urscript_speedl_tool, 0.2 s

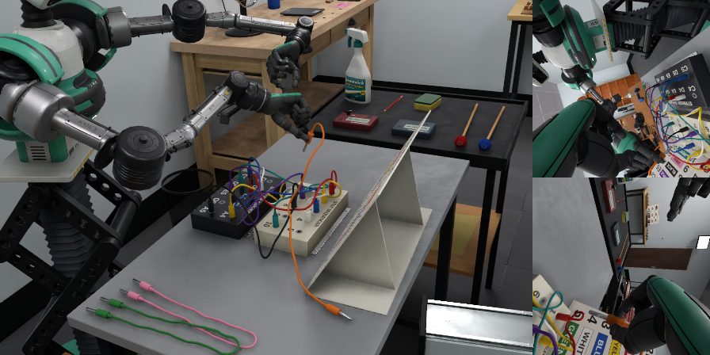R 64 548 1273, 64 69 -35, 52 -5 85, 2, tips 15 35 124, 16 58 125, 6 45 63, -10 43 55, -22 42 51. L 26 476 1451, 24 43 -87, 96 1 27, 8, tips 15 -30 124, 15 -63 125, 6 -43 74, -10 -40 66, -22 -39 59. Base. Camera 1550, -3 46 89, 100 7 0

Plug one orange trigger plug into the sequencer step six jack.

speedl(in_tool([0.115, 0.008, 0.119, -0.07, -0.14, -0.01]), a=5) # right
rq_move(255) # right
set_thumb([0.000, 0.000, 0.000]) # right
set_index([0.000, 0.000, 0.000]) # right
set_middle([0.000, 0.000, 0.000]) # right
set_ring([0.000, 0.000, 0.000]) # right
set_little([0.000, 0.000, 0.000]) # right
speedl(in_tool([0.000, 0.000, 0.000, 0.00, 0.00, 0.00]), a=5) # left
rq_move(232) # left
set_thumb([0.000, 0.000, 0.000]) # left
set_index([0.000, 0.000, 0.000]) # left
set_middle([0.000, 0.000, 0.000]) # left
set_ring([0.000, 0.000, 0.000]) # left
set_little([0.000, 0.000, 0.000]) # left
set_base([0.000, 0.000, 0.00])
